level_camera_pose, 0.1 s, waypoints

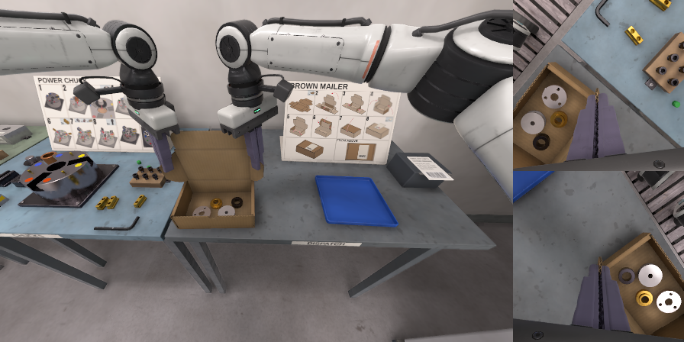R 3 298 348, 12 99 -1, -70 8 -71, 2. L -238 299 340, -12 99 -2, -75 -7 66, 2. Base. Head -5 43. Camera 457, 0 68 73, 100 0 0
R501575337512599499430508429002 L441575335488599498425493566002 B500500500 E500500

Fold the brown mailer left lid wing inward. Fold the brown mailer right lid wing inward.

R499575335509600500416508447002 L442575333491600499413493549003
